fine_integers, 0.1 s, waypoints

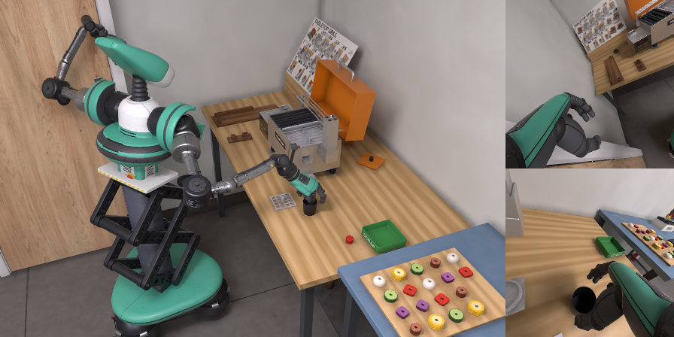R 247 -661 79, 26 4 -96, 15 -99 0, 71, tips 15 4 125, 23 90 126, 6 90 125, -10 40 66, -21 39 60. L 305 367 402, 0 0 -100, -94 34 0, 35, tips 15 -22 124, 24 -72 126, 6 -72 125, -10 -41 66, -22 -39 60. Base. Camera -1061 -1337 1265, 66 48 -58, 56 -82 -4
24677,-66133,7891,-30819,-2299,-4148,7075,1487,409,12455,2348,8992,12565,621,8976,12504,-995,3991,6601,-2115,3873,6011,30520,36716,40170,18059,-25652,27,3530,1527,-2155,12434,2375,-7187,12569,631,-7183,12537,-1016,-4062,6630,-2156,-3868,5952,0,0,0

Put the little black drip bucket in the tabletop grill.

24780,-66220,6905,-30819,-2437,-4076,7114,1492,392,12452,2346,9009,12564,616,9038,12502,-1008,4052,6557,-2088,3865,6001,30530,36694,40189,17955,-25734,25,3605,1442,-2036,12448,2471,-7144,12566,627,-7188,12535,-1025,-4061,6479,-2130,-3866,5958,-5,3,1
